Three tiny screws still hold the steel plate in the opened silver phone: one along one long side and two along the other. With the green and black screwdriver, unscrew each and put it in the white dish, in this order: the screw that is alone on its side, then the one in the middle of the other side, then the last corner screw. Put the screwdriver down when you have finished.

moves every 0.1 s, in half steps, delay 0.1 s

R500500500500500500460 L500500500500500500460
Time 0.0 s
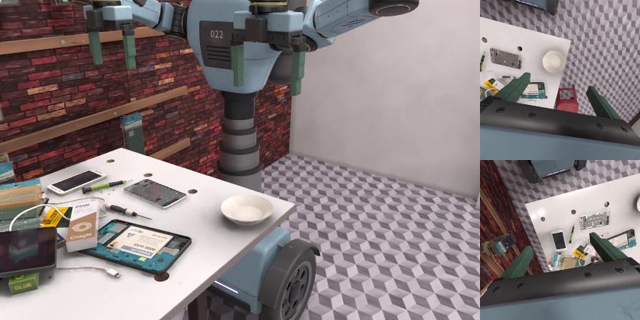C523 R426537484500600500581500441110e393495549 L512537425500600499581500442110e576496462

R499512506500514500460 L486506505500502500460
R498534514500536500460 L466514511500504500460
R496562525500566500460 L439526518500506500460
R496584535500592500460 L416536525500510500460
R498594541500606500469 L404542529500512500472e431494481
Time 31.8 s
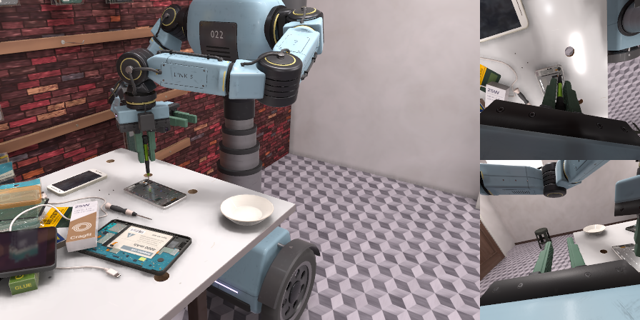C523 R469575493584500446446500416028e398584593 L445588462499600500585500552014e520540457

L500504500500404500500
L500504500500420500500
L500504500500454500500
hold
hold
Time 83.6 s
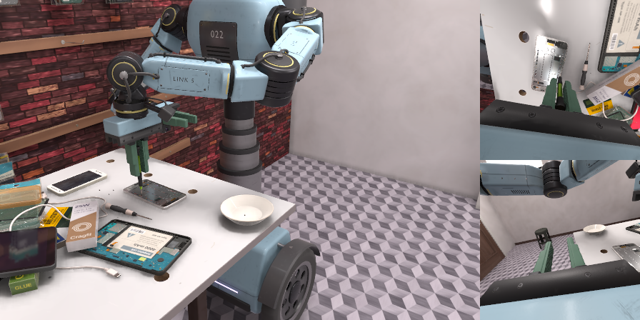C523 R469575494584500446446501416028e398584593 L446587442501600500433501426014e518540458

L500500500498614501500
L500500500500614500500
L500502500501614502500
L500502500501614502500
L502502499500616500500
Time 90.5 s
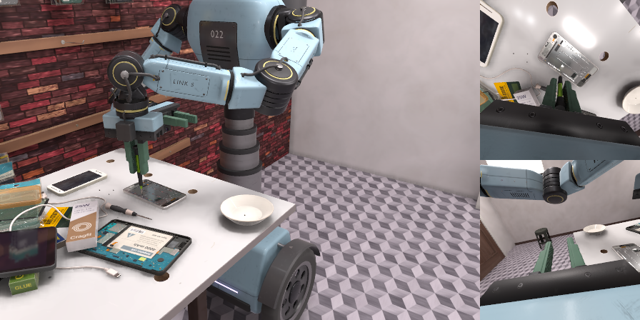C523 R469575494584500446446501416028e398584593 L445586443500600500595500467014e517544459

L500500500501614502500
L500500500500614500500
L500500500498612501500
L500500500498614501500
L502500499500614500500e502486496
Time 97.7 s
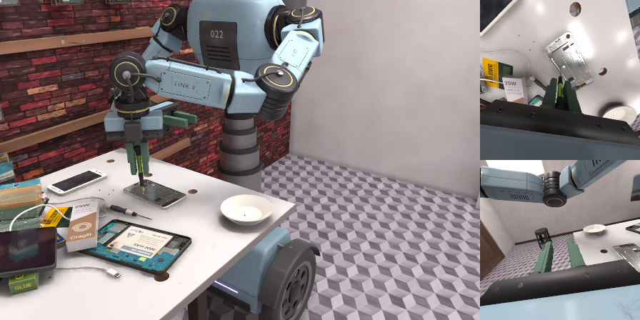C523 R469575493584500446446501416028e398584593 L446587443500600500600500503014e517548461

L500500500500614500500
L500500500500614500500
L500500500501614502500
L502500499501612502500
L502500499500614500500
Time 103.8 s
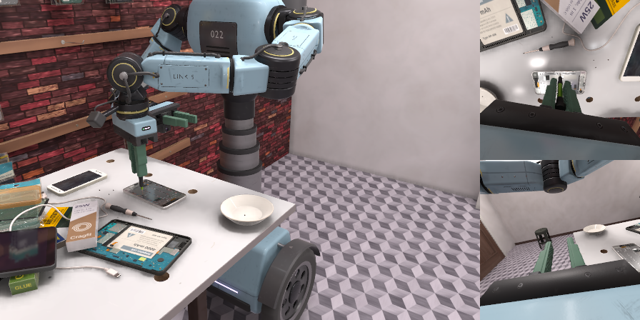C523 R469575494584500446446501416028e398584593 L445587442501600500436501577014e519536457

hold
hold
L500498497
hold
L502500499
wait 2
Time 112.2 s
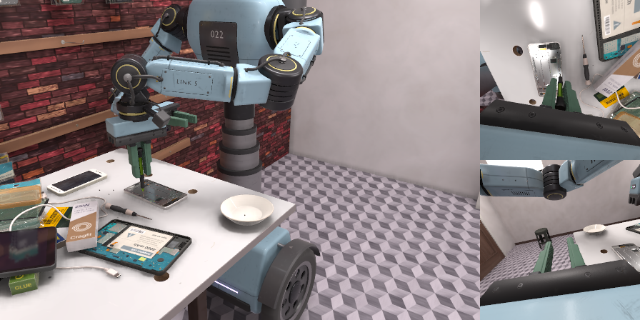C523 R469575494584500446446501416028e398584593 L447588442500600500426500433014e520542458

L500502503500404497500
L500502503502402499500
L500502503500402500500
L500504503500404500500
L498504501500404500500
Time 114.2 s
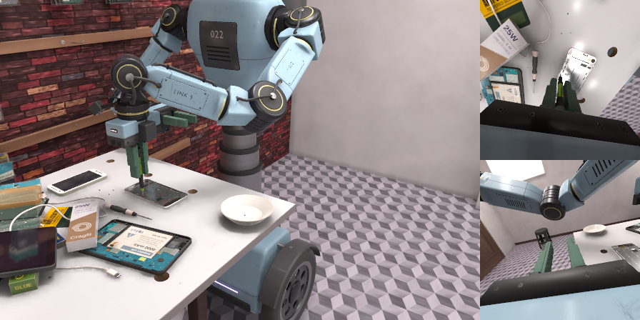C523 R469575494584500446446501416028e398584593 L445588443500600500540500592014e512559468

L499504498500470500500
hold
L500504500500500500500
hold
hold
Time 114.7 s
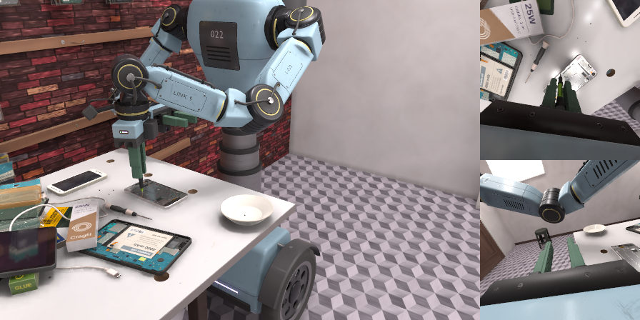C523 R469575494584500446446501416028e398584593 L445588443500600500510500600014e510560470

L500498500
L500490500e502490493
L499488498500534500500e506482485
R500500500 L499490498500580500500e520464470
L500498500500608500500e534444455
L503498500501614502500e537436455
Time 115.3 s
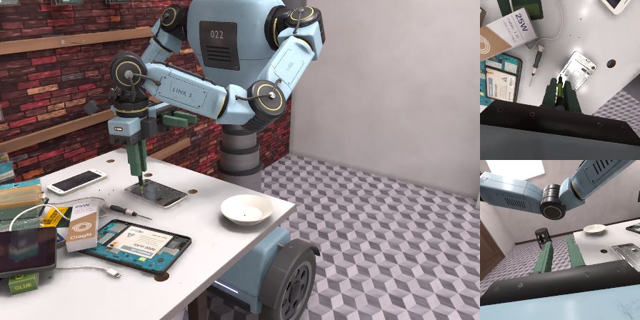C523 R469575494584500446446501416028e398584593 L445587443500600500536500593014e512556467

L504500502503614500500
L501500502501614502500e511472484
L500502500500614500500
L502498499500614500500
L502498499500614500500
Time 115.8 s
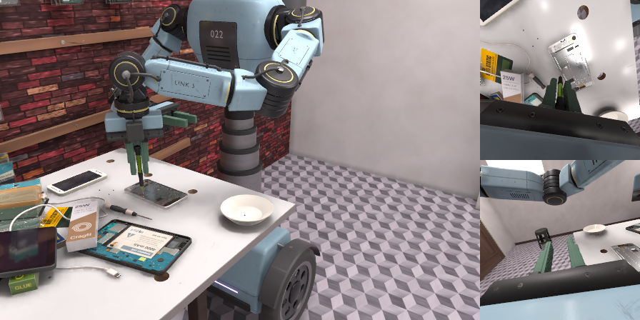C523 R469575493584500446446501416028e398584593 L446587442500600500599500515014e518546460

L502498499500612500500
L501500502500614500500
L501502502500614500500
L500500500501614502500e505484494
L502500499500616500500
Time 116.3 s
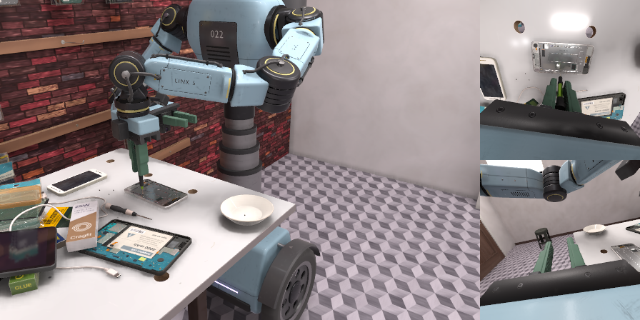C523 R469575493584500446446501416028e398584593 L446587443500600500562500422014e519543459

L502500499500614500500
L500498500500612500500
L501500502500614500500
L503500500500614500500
L502500499500614500500e502486496
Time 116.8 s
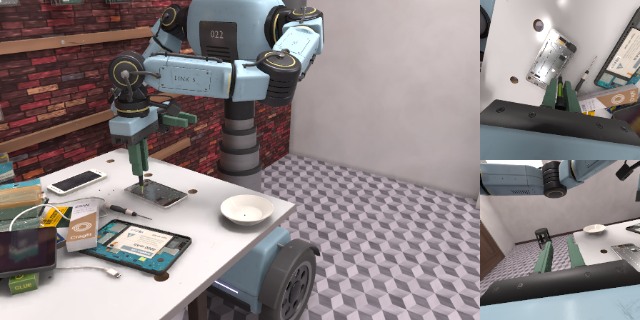C523 R469575493584500446446501416028e398584593 L446586443500600500462500407014e519540457

L500500500501614502500
L500500500501614502500
L500500500501614502500
L500500500498616501500
L500502500498616501500e502486496
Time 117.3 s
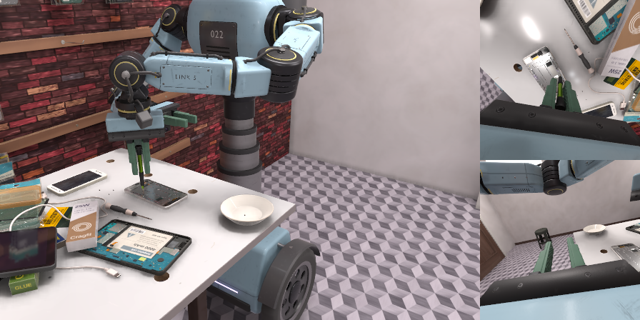C523 R469575493584500446446501416028e398584593 L446587442500600500401500487014e520537457

L500502500500612500500
L500502500500610500500
L500500500501580502500
L500500500500536500500
L500500500500508500500
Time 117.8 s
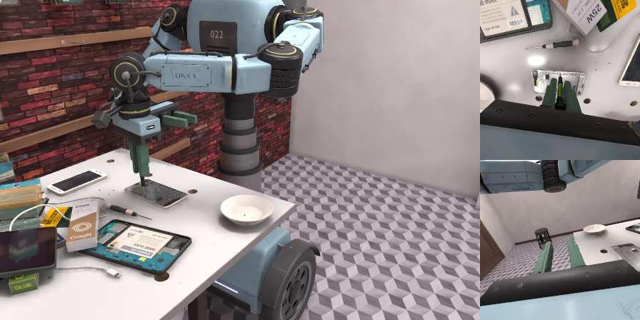C523 R469575493584500446446501416028e398584593 L446587443500600500433500574014e520535456

L500500500
hold
L500502500
L500506500
L500508500500472500500
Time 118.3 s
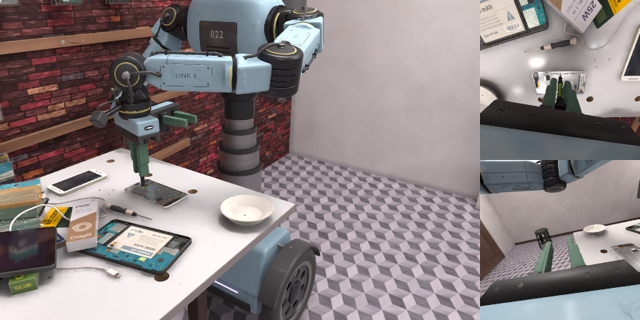C523 R469575493584500446446501416028e398584593 L446587442500600500436500576014e520535456

L502506499500434500500
L503506500500410500500
L503506500500404500500
L504506502500402497500
L504504502500402497500
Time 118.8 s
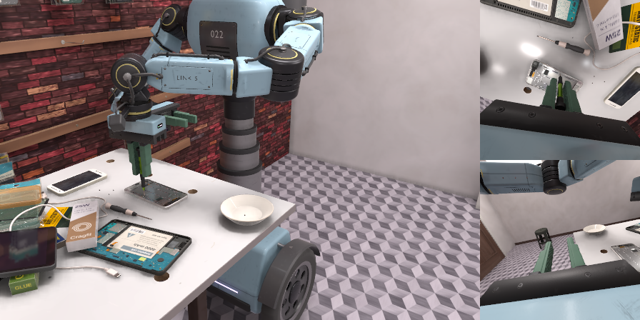C523 R469575494584500446446501416028e398584593 L447588442500600499404500529014e521537456

L502504503502402499500
L501504502500402500500
L501504502500402500500
L501504504502402499500
L501504504502402499500
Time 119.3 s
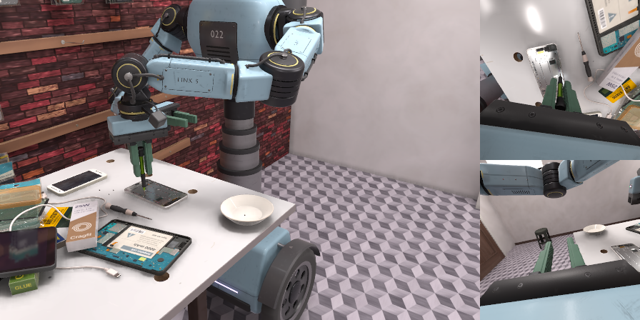C523 R469575494584500446446501416028e398584593 L447588443500600500417500444014e521540457

L500504503500402497500
L500504503500404497500
L500504503500402500500
L500504503500402500500
L500504503500404500500
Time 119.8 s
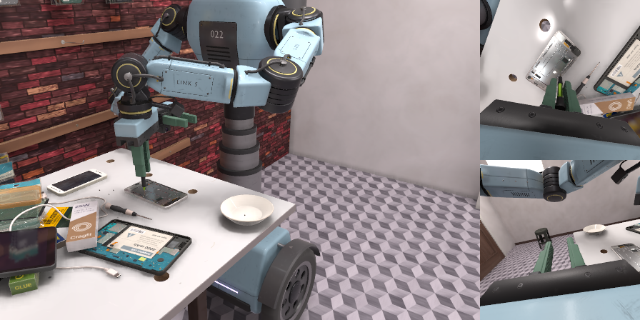C523 R469575494584500446446501416028e398584593 L447588443500600500492500400014e520544458

L497504502502402499500
L497504502502402499500
L497506502500402500500
L498504501500402500500
L497504500500404500500
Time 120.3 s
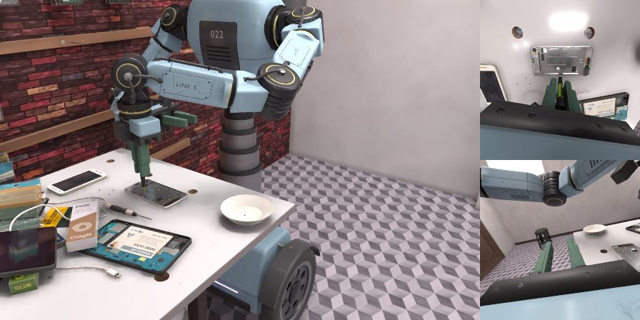C523 R469575494584500446446501416028e398584593 L447588444500600500572500431014e519548460

L497504500502404499500
L497504500500402500500
L497504500500402500500
L499504498500404500500
L498504497500404500500
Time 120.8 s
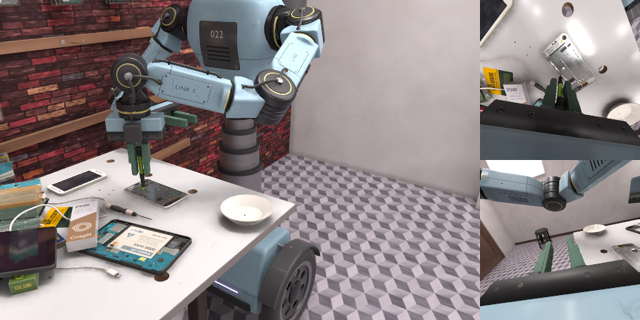C523 R469575494584500446446501416028e398584593 L446588444500600500599500513014e516552463

L498504497500404500500
L499504498500402500500
L500504497500404500500
L500504497500402500500
L500502497500408500500
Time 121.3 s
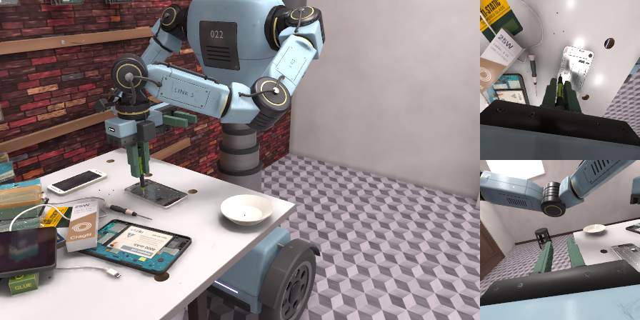C523 R469575493584500446446501416028e398584593 L446588443500600500553500585014e514556466

L500502500500440500500
L500502500500476500500
hold
hold
L500494500
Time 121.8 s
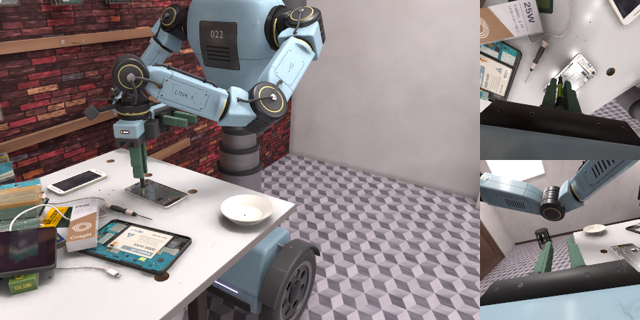C523 R469575494584500446446501416028e398584593 L446588443500600500510500599014e512559468

L500488500500508500500
L500490500500548500500e508482487
L500496500500590500500e523458468
L500498500500610500500e533440458
L502500499501614502500
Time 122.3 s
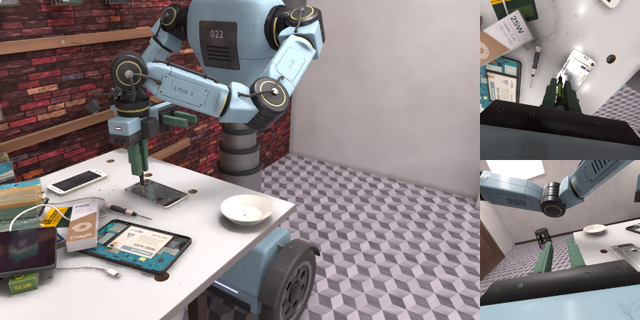C523 R469575494584500446446501416028e398584593 L446587443500600500543500590014e514554465

L502500499501616502500e514472482
L500500500501614502500
L500500500500612500500
L501500502500614500500
L502500499500614500500
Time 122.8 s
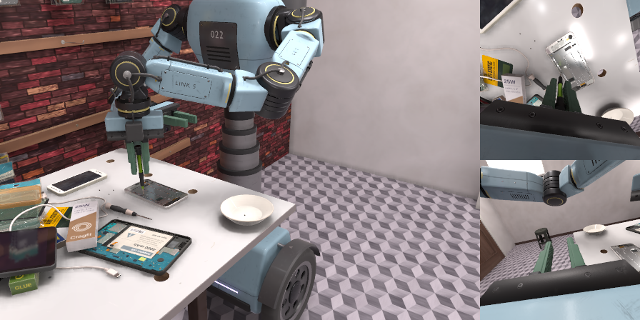C523 R469575493584500446446501416028e398584593 L446587443500600500600500507014e518546460

L502498499500614500500
L502500499500614500500e504478492
L500500500500614500500
L500500500500616500500
L501500502500614500500
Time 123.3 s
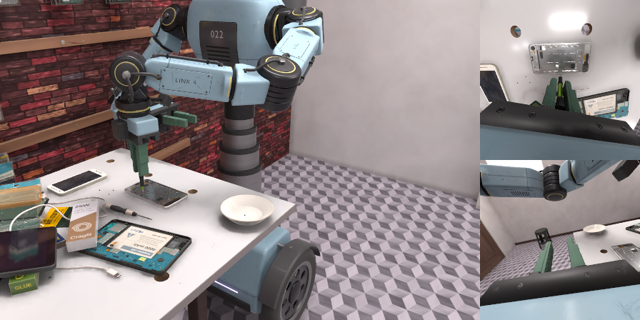C523 R469575494584500446446501416028e398584593 L446586442500600500555500416014e519542458

L500500500501614502500
L502500499501614502500
L502500499500616500500
L500498500500614500500
L500500500500616500500e502484496
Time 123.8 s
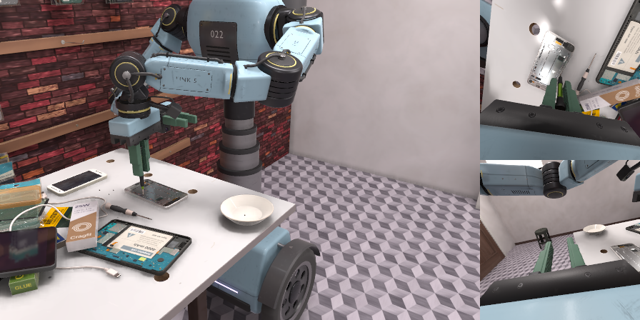C523 R469575493584500446446501416028e398584593 L447587442500600500454500411014e520540457

L500500500498614501500
L502500499500614503500
L500500500501614502500
L500502500500614500500
L500502500500614500500
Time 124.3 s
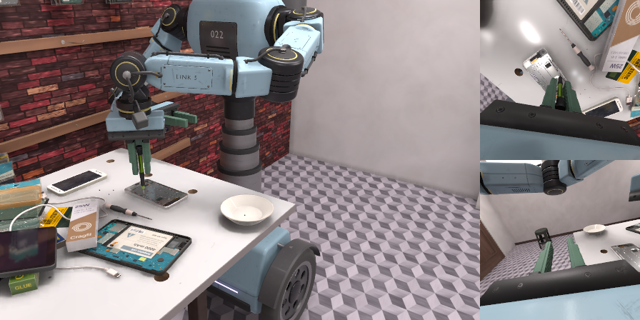C523 R469575493584500446446501416028e398584593 L447587442500600500400500497014e520537456

L500502500500614500500
L500502500500608500500e503486498
L500500500501568502500
hold
L500500500
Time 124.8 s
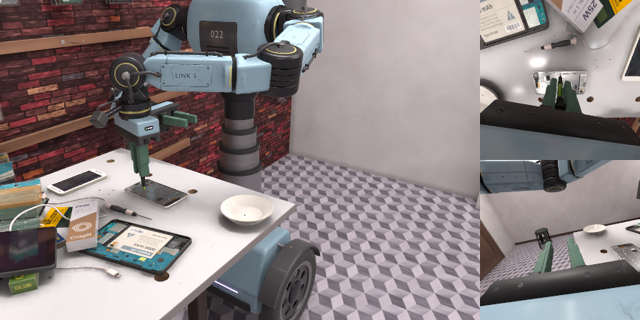C523 R469575493584500446446501416028e398584593 L447587442500600500438500578014e520535456

L500502500500500500500
hold
hold
L500502500
L500506500500494500500
L500508500500460500500
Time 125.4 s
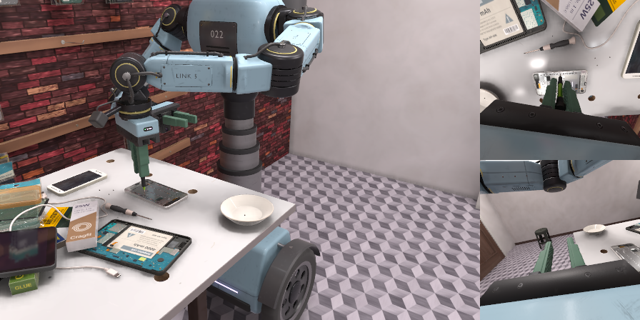C523 R469575493584500446446501416028e398584593 L447587442500600500439500579014e521535456

L500506500499424498500
L503506500499406498500
L503504500500404500500
L503504500500402500500
L503506500502402499500
